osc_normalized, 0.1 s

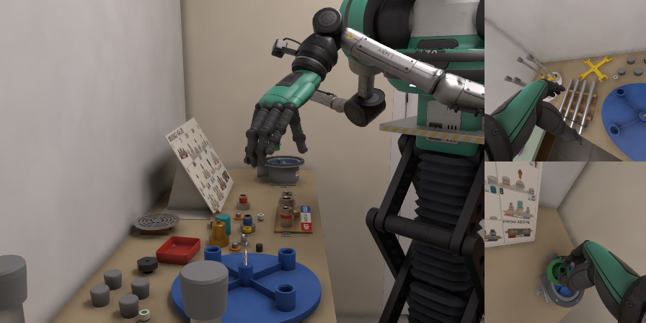R -172 -760 180, 1 1 -100, -9 -100 -1, 5, tips 15 33 124, 16 62 125, 6 45 63, -10 43 56, -22 41 51. L 495 -40 344, 0 0 -100, -100 0 0, 96, tips 15 12 123, 21 -106 124, 4 -106 125, -13 -107 122, -28 -104 102. Base. Camera 1023 515 508, -61 -76 -23, -77 63 -2

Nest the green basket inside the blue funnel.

[-0.114, -0.037, -0.058, 0.001, 0.000, -0.026, 1.00, 0.000, 0.000, 0.000, 0.000, 0.000, 0.000, 0.000, 0.000, 0.000, 0.000, 0.000, 0.000, 0.000, 0.000, 0.000, 0.000, 0.000, 0.000, 0.000, 0.000, 0.000, -1.00, 0.000, 0.000, 0.000, 0.000, 0.000, 0.000, 0.000, 0.000, 0.000, 0.000, 0.000, 0.000, 0.000, 0.000, 0.000, 0.000, 0.000, 0.000]
